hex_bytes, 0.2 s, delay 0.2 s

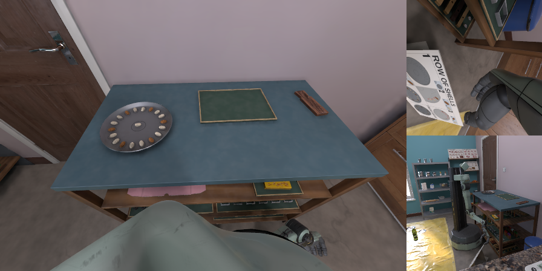R 544 939 28, 41 56 -72, 59 44 67, 42, tips 20 26 149, 27 87 150, 5 86 150, -16 87 146. Base. Camera 1297, 0 76 65, 100 0 0

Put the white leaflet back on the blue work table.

82A81A820800800800A25800800800800800800800800800800800800800800800
